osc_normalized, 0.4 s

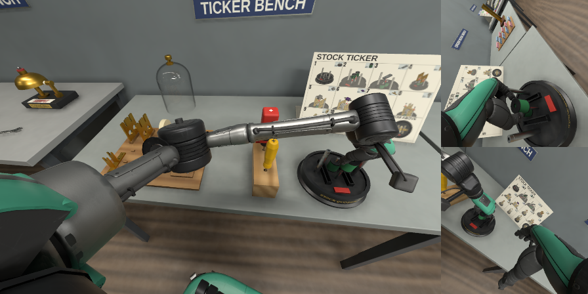R 417 -360 1098, 0 0 -100, 94 35 0, 96, tips 15 -12 123, 21 106 124, 4 106 125, -13 107 122, -28 104 102. L 531 -160 921, 29 17 -94, -51 86 0, 13, tips 15 -26 124, 15 -62 126, 7 -45 63, -10 -43 56, -22 -42 51. Base. Head 24 38. Camera 140 34 1281, 62 32 -72, 40 -92 -6

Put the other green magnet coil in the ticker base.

[0.000, 0.000, 0.000, 0.000, 0.000, 0.000, -1.00, 0.000, 0.000, 0.000, 0.000, 0.000, 0.000, 0.000, 0.000, 0.000, 0.000, 0.000, 0.000, 0.000, 0.000, 0.000, 0.005, -0.001, -0.018, 0.000, 0.000, 0.000, 0.99, -0.006, -0.007, -0.004, 0.000, 0.002, -0.006, 0.000, 0.000, 0.000, 0.000, 0.000, 0.000, 0.000, 0.000, 0.000, 0.000, 0.000, 0.000, 0.000, 0.000]
